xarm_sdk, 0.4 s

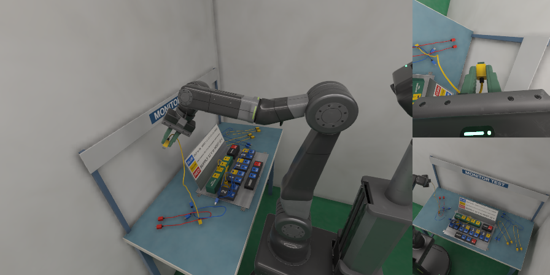R 521 41 540, 56 29 -77, 67 38 63, 17. Base. Camera 67 501 920, 44 -73 -52, -89 -45 -13
arm.set_servo_cartesian([520.8, 41.4, 539.8, 140.6, 1.0, 118.6])
arm.set_gripper_position(130)
base.move(0.0, 0.0, 0.0)

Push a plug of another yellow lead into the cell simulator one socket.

arm.set_servo_cartesian([520.9, 41.6, 568.8, 142.0, 4.2, 122.0])
arm.set_gripper_position(0)
base.move(0.1, -0.1, 0.0)
